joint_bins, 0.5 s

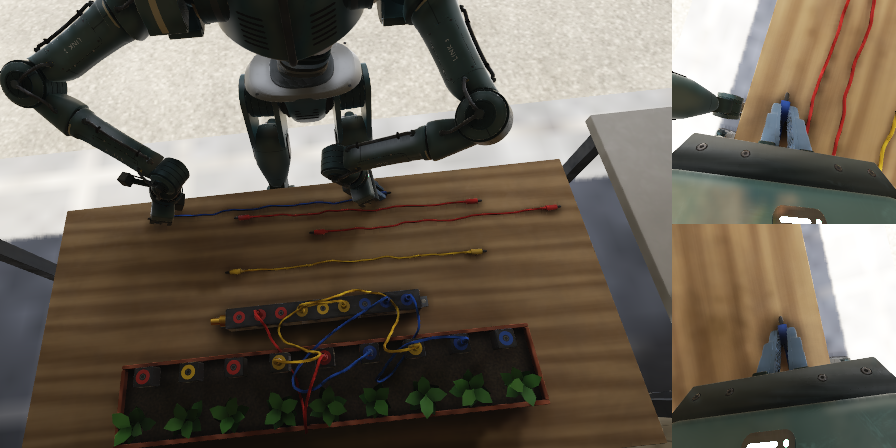R joints 45 68 -87 119 39 -92 -29, 299 -392 837, 1 -51 -86, -100 -1 0, 11. L joints 76 21 -122 111 71 -91 15, 291 168 837, -6 50 -87, 99 11 0, 11. Torso joints 470. Base. Camera 752 58 1729, -40 -1 -92, 8 100 -4

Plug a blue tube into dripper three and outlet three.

153 115 147 155 165 104 156 0 164 164 146 158 140 129 128 1 129 128 128 128
